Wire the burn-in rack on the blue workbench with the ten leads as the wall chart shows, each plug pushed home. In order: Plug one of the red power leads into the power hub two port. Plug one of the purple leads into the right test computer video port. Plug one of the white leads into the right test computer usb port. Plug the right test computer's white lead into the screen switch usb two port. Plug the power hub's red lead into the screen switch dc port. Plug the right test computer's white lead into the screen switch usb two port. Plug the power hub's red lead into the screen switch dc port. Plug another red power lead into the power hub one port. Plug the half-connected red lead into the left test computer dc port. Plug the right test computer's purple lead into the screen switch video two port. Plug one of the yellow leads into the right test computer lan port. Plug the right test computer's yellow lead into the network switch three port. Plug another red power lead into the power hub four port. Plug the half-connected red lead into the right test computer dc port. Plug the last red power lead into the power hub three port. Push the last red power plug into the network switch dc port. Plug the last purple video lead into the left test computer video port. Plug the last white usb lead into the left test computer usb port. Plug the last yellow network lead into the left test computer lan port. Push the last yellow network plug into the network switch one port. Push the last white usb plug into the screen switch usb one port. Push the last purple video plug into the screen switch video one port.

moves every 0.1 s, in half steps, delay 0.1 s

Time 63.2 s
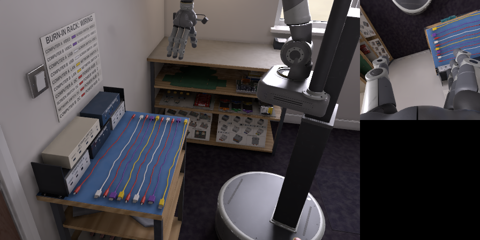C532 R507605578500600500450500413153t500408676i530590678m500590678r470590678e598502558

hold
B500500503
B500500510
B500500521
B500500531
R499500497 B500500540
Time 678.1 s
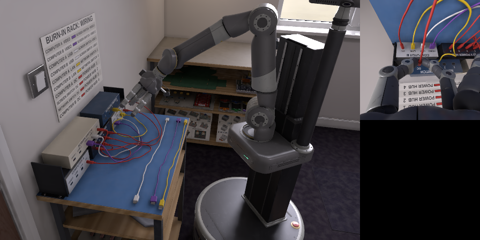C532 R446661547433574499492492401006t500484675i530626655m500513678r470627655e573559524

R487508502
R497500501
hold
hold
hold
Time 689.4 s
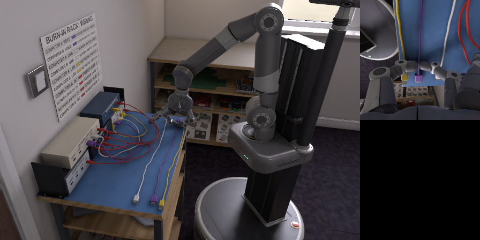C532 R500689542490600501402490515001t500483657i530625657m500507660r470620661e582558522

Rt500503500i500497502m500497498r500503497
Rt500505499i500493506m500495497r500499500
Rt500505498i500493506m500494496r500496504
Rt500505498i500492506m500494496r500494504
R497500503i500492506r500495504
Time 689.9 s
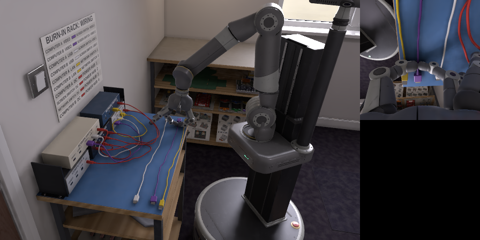C532 R501689542490600501402490515000t500484657i530619662m500505659r470615665e582558522

R497482503i500492506r500493505
R499460502i500492505r500492505
R503434505t500504499i500492505m500495497r500496503
R501418509501500503500t500503500i500492505m500497499r500498501
R501410511t500503499i500493504m500496498e549500485
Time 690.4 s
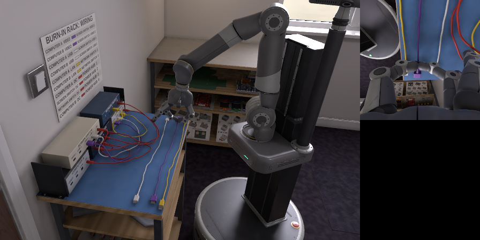C532 R500678543489599502402489514000t500484657i530606671m500505659r470607671e591558520

R500414513500502500500t500504499i500494503m500494497r500502499
R501446522499502502500t500504498m500493496
R502486526t500505498i500496502r500506496
R501532522500500500500i500495502
R499566516t500503499i500497501m500495498r500503498
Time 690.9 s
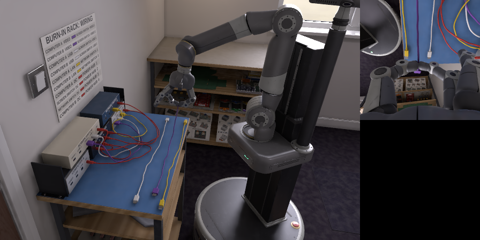C532 R501665548487599502402487515000t500485658i530598675m500505660r470606672e595558519

R501578515501502503500i500503498m500496498r500506496
R503574518i500506497m500495497
R506560527t500504498i500504498m500494496
R506544538i500499501m500493496r500502499
R506528538t500505498i500496502m500492496
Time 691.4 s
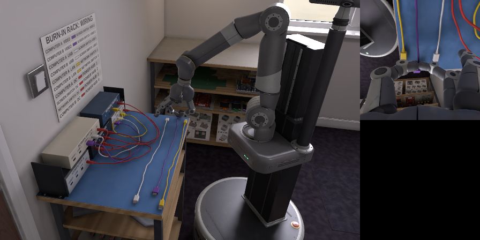C532 R501683554487599502402486516000t500485658i530600673m500505660r470609670e585558522

R505516529t500505497i500496502m500492495r500499500
R503508516t500504498i500497501m500494497
Rt500503499i500502499m500496498
R500500500i500506497r500498501
Ri500508496
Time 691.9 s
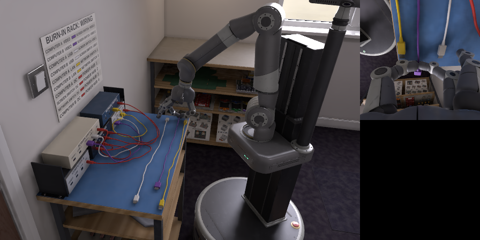C532 R502687559486599502402486516000t500485658i530597675m500505661r470607670e582558523

Ri500507497m500495497r500499500
Rt500503498i500505497
Rr500501499
hold
Ri500501499
R499500496
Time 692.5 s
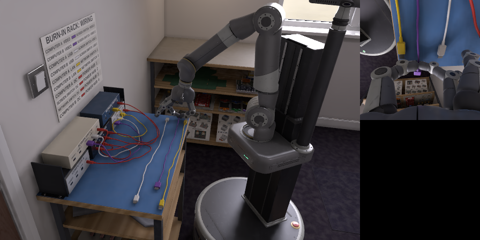C532 R502687559486599503402486516000t500485658i530606670m500505661r470606670e583558523

R498500493i500501500
hold
hold
hold
Ri500502499m500497497r500503499
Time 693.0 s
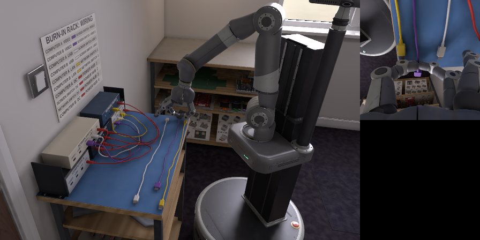C532 R502687558486599503402486516000t500485658i530607670m500505661r470606670e583558523

Rt500499499i500508494m500503499r500509494
Rt500496499i500515489m500509499r500515489
Rt500495500i500515489m500511500r500514489
Rr500510492
hold
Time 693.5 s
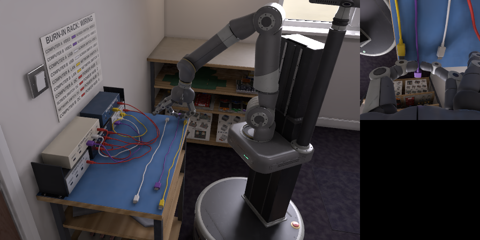C532 R502687558486599503402486516009t500482658i530623658m500514660r470622659e583558523

Rm500502500
Ri500502498
R502488501
R501468503
R503456518498500493500
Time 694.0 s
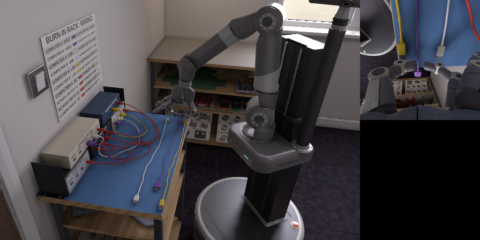C532 R502683558486599503402486516014t500480658i530623659m500517660r470625657e585558522

R507456542497500484500
R508464553496500480500i500503497
R506474544497500482500
R505486529499500489500
R502496513499500496500
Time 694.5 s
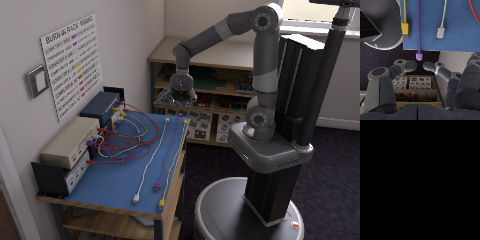C532 R504675569499600500401499516014t500480658i530622659m500518660r470625657e580558525

hold
R500500500
hold
Rt500497503m500503503
Rt500482514m500518513
Rt500460521m500544520
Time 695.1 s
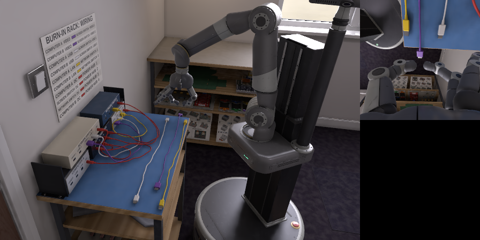C532 R504675569500600500401500516024t500476663i530622659m500523665r470625657e579558525

Rt500442517m500559515
Rt500447506m500552504
Rt500462497m500532497
hold
hold
